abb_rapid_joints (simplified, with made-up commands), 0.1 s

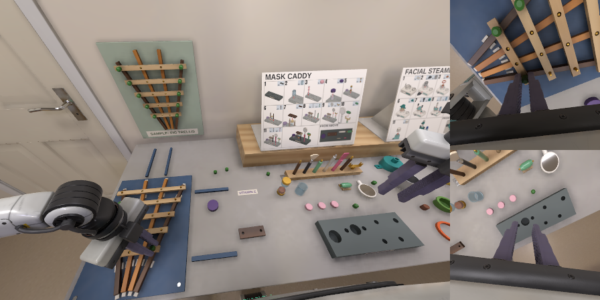R joints 74 103 -65 122 98 -96 -121, 289 -462 198, 1 0 -100, -62 -79 0, 30. L joints 80 62 -102 136 -103 72 -35, 283 187 46, -6 -15 -99, 94 -34 0, 14. Torso joints 353. Base. Head -7 45. Camera 151 -10 545, 70 -9 -71, -13 -99 0
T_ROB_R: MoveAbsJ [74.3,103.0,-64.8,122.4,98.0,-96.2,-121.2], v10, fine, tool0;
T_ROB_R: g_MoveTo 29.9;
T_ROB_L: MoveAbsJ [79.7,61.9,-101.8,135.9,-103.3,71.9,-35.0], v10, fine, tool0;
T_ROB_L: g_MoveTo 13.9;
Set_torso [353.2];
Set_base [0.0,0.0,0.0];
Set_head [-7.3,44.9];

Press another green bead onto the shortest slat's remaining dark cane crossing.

T_ROB_L: MoveAbsJ [79.6,61.9,-101.8,136.0,-103.6,71.8,-34.9], v10, fine, tool0;
T_ROB_L: g_MoveTo 0.0;
Set_base [-0.1,0.0,0.0];
